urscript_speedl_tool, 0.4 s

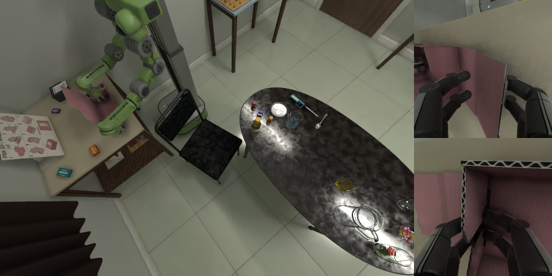R -987 1076 776, -18 97 19, 63 26 -73, 0, tips 19 -7 146, 18 5 144, -18 4 144, -18 -7 146. L -777 1050 515, -33 83 46, 48 56 -67, 40, tips 19 28 147, 18 -28 146, -18 -27 147, -18 28 146. Base. Camera 1092, -12 93 34, 99 13 0

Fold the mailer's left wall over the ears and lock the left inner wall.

speedl(in_tool([0.000, 0.000, 0.000, 0.00, 0.00, 0.00]), a=5) # right
rq_move(255) # right
set_thumb([0.000, 0.000, 0.000]) # right
set_index([0.000, 0.000, 0.000]) # right
set_middle([0.000, 0.000, 0.000]) # right
set_ring([0.000, 0.000, 0.000]) # right
speedl(in_tool([-0.001, -0.082, 0.065, 0.13, -0.01, 0.01]), a=5) # left
rq_move(174) # left
set_thumb([0.000, 0.000, 0.000]) # left
set_index([0.000, 0.000, 0.000]) # left
set_middle([0.000, 0.000, 0.000]) # left
set_ring([0.000, 0.000, 0.000]) # left
set_base([0.000, 0.000, 0.000])
